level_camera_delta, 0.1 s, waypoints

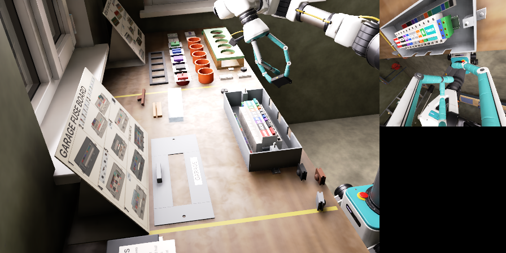R 258 524 1043, 38 82 -43, 63 11 77, 49, tips 0 25 182, 31 16 200, -30 15 200. Base. Camera 666, -3 56 83, 100 6 0

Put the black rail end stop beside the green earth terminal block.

R472501504482483522486t500500500i488498498m512498498 B500499500
